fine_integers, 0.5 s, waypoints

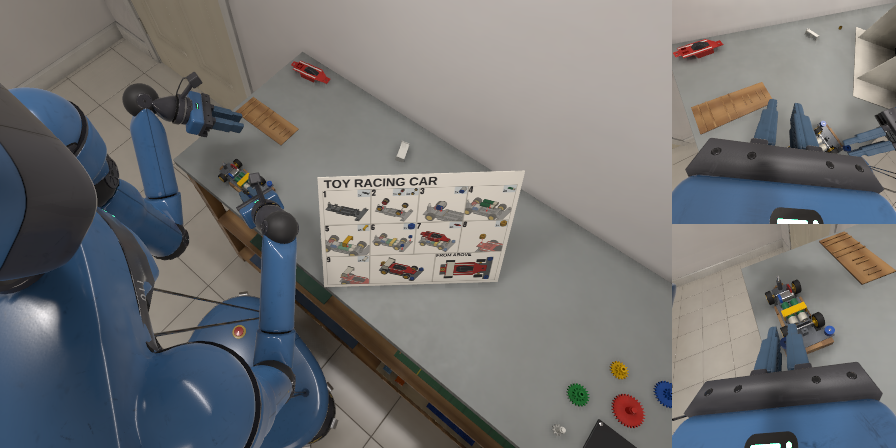R 327 249 59, 3 83 -55, 100 -3 0, 13. L 405 390 150, 74 -35 -57, -42 -91 0, 21. Base. Camera 194 -320 1002, 25 35 -90, 79 -61 -2
32705,24939,5928,-16590,-16064,-8931,1347,40544,38967,14958,25566,-5676,13340,2144,0,0,0

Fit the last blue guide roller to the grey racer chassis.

32876,24825,4710,-16564,-16194,-8843,37,40541,38949,14969,25567,-5678,13341,2144,2,-14,-3
